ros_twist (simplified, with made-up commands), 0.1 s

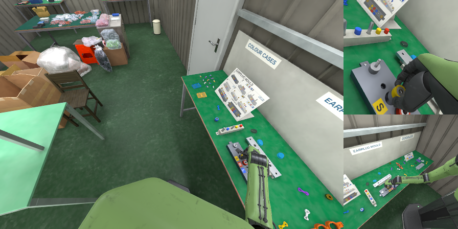R 501 -322 71, 0 0 -100, 90 -43 0, 20, tips 15 30 124, 24 64 125, 6 66 125, -10 43 55. Base. Camera 117 28 832, 54 23 -81, 39 -92 0

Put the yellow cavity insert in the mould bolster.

twist: {linear: {x: 0.000, y: 0.001, z: -0.010}, angular: {x: 0.00, y: 0.00, z: 0.00}}
gripper: {position: 0.005}
thumb: {thumb_x: 0.000, thumb_y: 0.000, thumb_z: 0.000}
index: {index_x: 0.000, index_y: 0.000, index_z: 0.000}
middle: {middle_x: 0.000, middle_y: 0.000, middle_z: 0.000}
ring: {ring_x: 0.000, ring_y: 0.000, ring_z: 0.000}
cmd_vel: {linear: {x: 0.000, y: 0.000}, angular: {z: 0.00}}
